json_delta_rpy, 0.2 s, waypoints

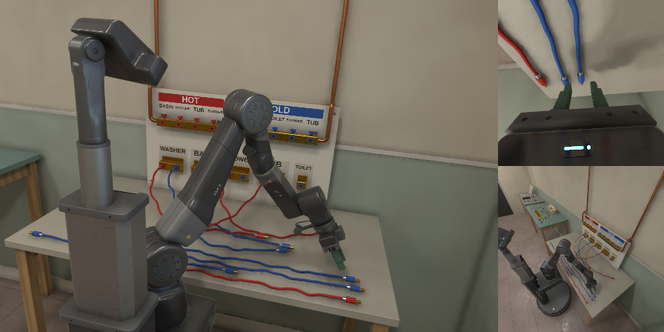R 363 -472 866, 0 -50 -87, 100 0 0, 36. Base. Camera -701 -380 1531, 92 19 -34, 23 -97 6

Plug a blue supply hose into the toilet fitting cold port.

{"arm": {"position": {"x": 1.1, "y": -4.9, "z": -5.0}, "rotation": {"roll": -0.2, "pitch": -0.1, "yaw": 0.5}}, "base": {"forward": 0.0, "left": 0.2, "turn_left": 0.0}}
